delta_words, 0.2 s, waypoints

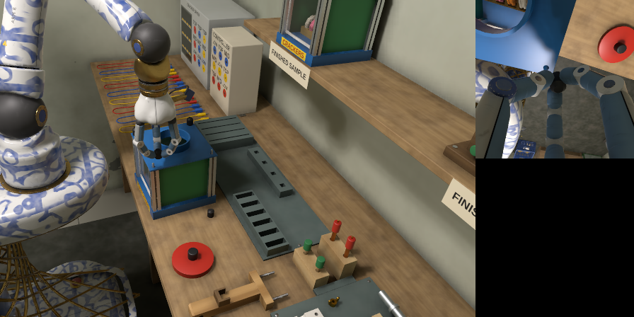R -145 530 743, 1 100 0, 22 0 -98, 11, tips 0 -10 146, 13 7 146, -13 8 146. Base. Camera 737, 4 59 81, 100 -7 0

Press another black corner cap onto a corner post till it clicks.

R left 12 down 4 away 4 tipleft 1 close 11t500515491i478490487m521490487 B500500500
